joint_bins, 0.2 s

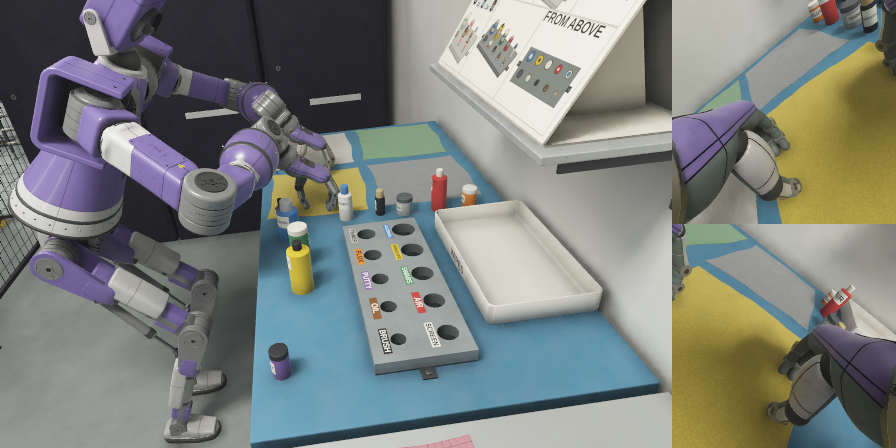R joints 92 42 -78 121 -149 87 -102, 500 -97 15, 0 0 -100, 100 -5 0, 39, tips 15 20 124, 21 74 125, 4 74 125, -12 75 122. L joints 85 40 -70 119 30 -86 68, 508 89 15, 0 1 -100, -100 4 0, 39, tips 15 -20 124, 21 -74 125, 4 -74 125, -12 -75 122. Torso joints 357. Base. Camera 482 -1158 597, 5 85 -52, 99 -10 -8

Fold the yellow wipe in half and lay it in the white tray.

127 128 127 127 127 127 128 104 128 128 128 128 128 128 128 128 128 128 128 128 127 128 128 126 128 130 128 104 128 128 128 128 128 128 128 128 128 128 128 128 128 128 128 128
